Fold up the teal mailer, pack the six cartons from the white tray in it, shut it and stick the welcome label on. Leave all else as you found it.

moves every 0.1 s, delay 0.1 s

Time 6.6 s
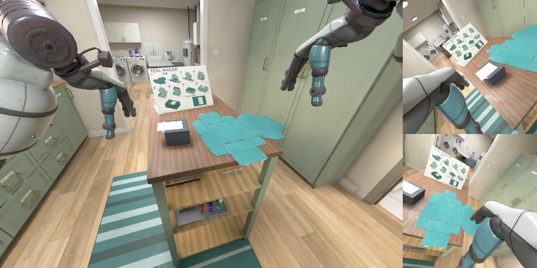C532 R568526352500600501499499600119t521486652i530630654m506630655e643547282 L435550350500600500500500400119t521514652i530370654m506370654e362574286 E499532

hold
R500498500 L500498500
R500495500e501493498 L500495500e501496500
R500490499e502487496 L500490500e501492499
R500485499e502482495 L500486499e501487498
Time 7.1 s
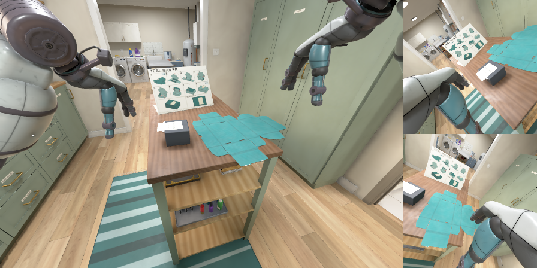C532 R568525352500600501499499600119t521486652i530630654m506630655e643545282 L435550351501600500500500400119t521513652i530370654m506370654e362574286 E499532

R500482499e502480495 L500482499e501483498
R500479499e501477495 L500478499e502480499
R500475500501500500500e500474496 L500474500e503478500
R500471500e499472497 L500471500501500500500e503475501
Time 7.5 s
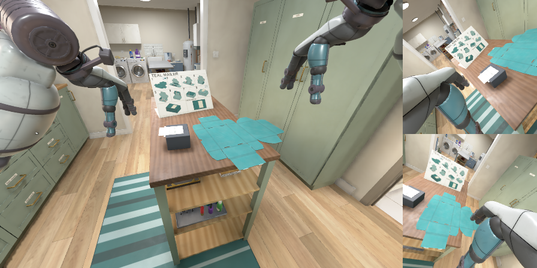C532 R568525354500600501499499600119t521486652i530630654m506630655e643544282 L436549353500600500500500400119t521514652i530370654m506370654e363574288 E499532

R500474500e499474498 L500474500e502477500
R500478500e500477497 L500478500e502480499
R500480500e500478497 L500480500e502480498
R500478500e500477497 L500478500e501478498
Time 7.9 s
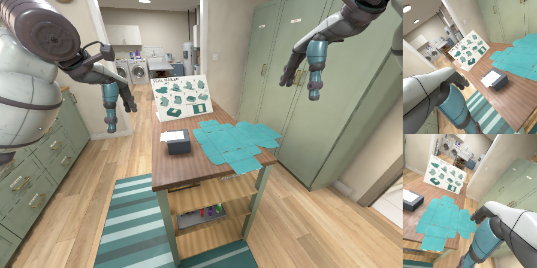C532 R568523356500600501499499600119t521486652i530630654m506630655e643543284 L435547355501600501500501400119t521514652i530370654m506370654e364574290 E499532

R500477500e500476497 L500477500e501478499
R500478500e500477497 L500478500e502479499
R500478499e500477497 L500478500e502479498
R500477500e500475496 L500477500e501477498
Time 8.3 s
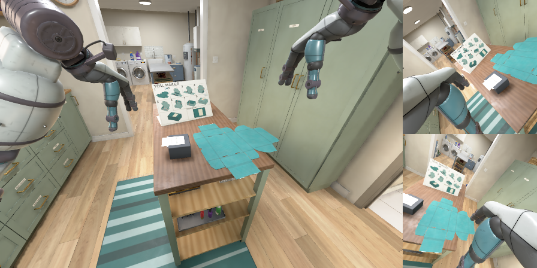C532 R568523358500600501499499600119t521486652i530630654m506630655e643542285 L435547357500600501500501400119t521514652i530370654m506370654e365574292 E499532

R501476500e500475496 L500477500e501477498
R501477499e500477496 L500478499e501478497
R500477499e500476495 L500476499e501477496
R499476500501500500500e500473495 L500475500e500475496
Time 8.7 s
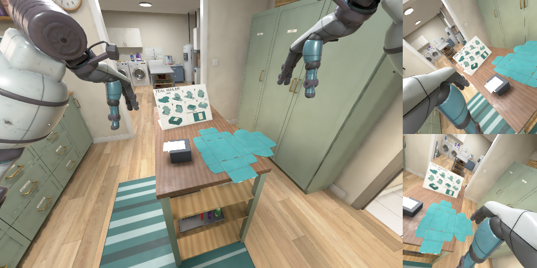C532 R568524361500600501499499600119t521486652i530630654m506630655e643542286 L435547360500600501500501400119t521514652i530370654m506370654e365574293 E499532

R500477500e501474494 L500477500501500500500e500476495
R500477499e500474494 L500477500e500477495
R500476499e500474494 L500476499e501476495
R500475499e500473494 L500475499e501475495
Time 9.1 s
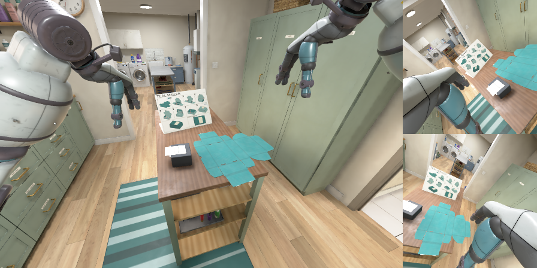C532 R568524364500600502499498600119t521486652i530630654m506630655e643541287 L435548363501600502500502400119t521514652i530370654m506370654e365575295 E499532

R500478500e500475493 L500479500e501476493
R500478499e500474492 L500479500e501476492
R500477499e500473490 L500477499e501475491
R500477499501500500500e500472489 L500476499e501474490
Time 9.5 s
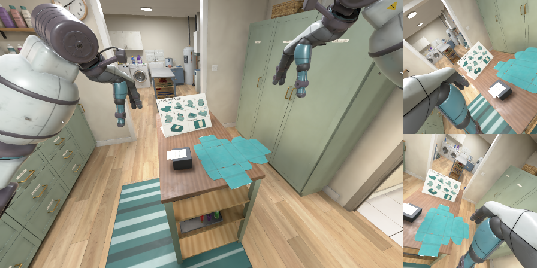C532 R568526370500600502499498600119t521486652i530630654m506630655e643541290 L435550369501600502500502400119t521514652i530370654m506370654e366575298 E499532

R500478500e499472489 L500478499e501474489
R500479500e499472488 L500479500e502475488
R500481500e498473487 L499481500e503476487
R500484501500500500500e498474486 L499484501e503477486
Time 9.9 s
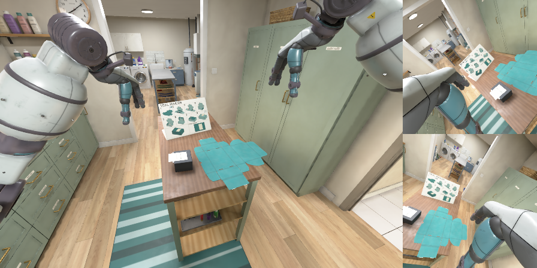C532 R568529378501600503499497600119t521486652i530630654m506630655e642541294 L435552378501600502500502400119t521514652i530370654m506370654e367577302 E499532

R500488502e497476486 L500488501500500500500e503480484
R500495502499500500500e497483489 L500494501e504487488
R500499502e498491494 L501499502499500500500e504495493
R500506503499500500500 L500506502e503502499
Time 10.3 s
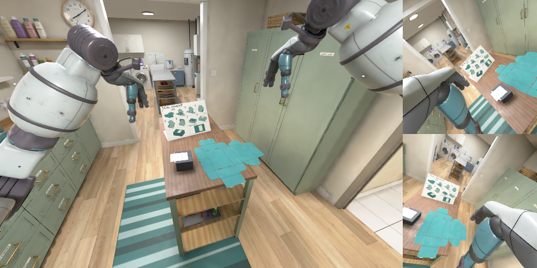C532 R567533389500600501499499600119t521486652i530630654m506630655e640542299 L435557388501600500500500400119t521514652i530370654m506370654e368578307 E499532

L500503502
hold
hold
L500495498
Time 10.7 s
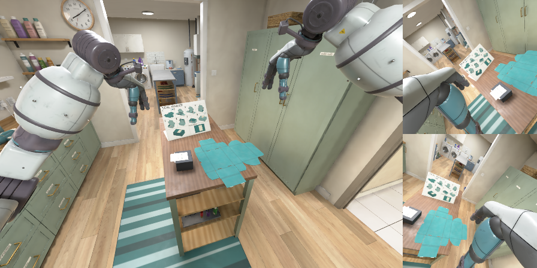C532 R567534389500600501499499600119t521486652i530630654m506630655e640542298 L435558387501600500500500400119t521514652i530370654m506370654e368579306 E499532

R501498498 E497500
E480503
E451508
E416513
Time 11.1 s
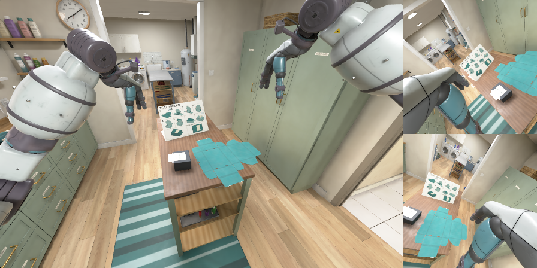C532 R557534393500600501492499600119t521486652i530630654m506630655e635542308 L425558383500600500507500400119t521514652i530370654m506370654e363579298 E495532

E385518
E366521
R500498499 E361521
E373519
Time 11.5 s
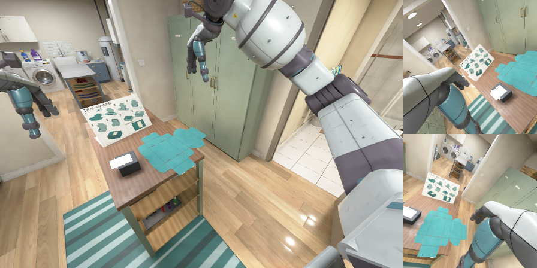C537 R467532402500600501445499583119t521486652i530630654m506630655e578540366 L357556329500600500555500416119t521514652i530370654m506370654e345577225 E466537

E400515
E437510
hold
hold
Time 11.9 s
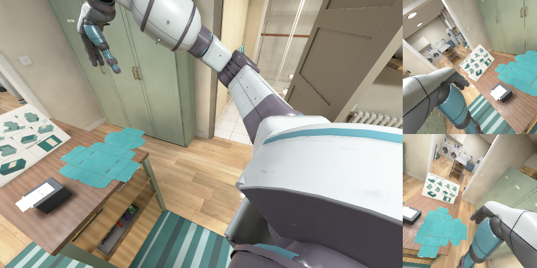C540 R410531382500600501420499560119t521486652i530630654m506630655e526539386 L331555276500600500580500440119t521514652i530370654m506370654e355575174 E446540

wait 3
L500500500
hold
B501499501
B501496502
